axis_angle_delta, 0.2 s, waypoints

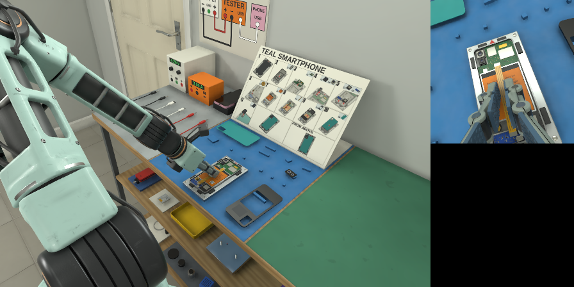R 528 19 39, 51 -35 -79, -57 -82 -1, 9. Base. Camera -120 -171 647, 77 21 -60, 26 -96 0

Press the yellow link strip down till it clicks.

position: 0.1 0.1 -0.3; rotation: 0.91 -0.26 0.32 0.1; gripper: 0.9
base: 0.0 0.0 0.0
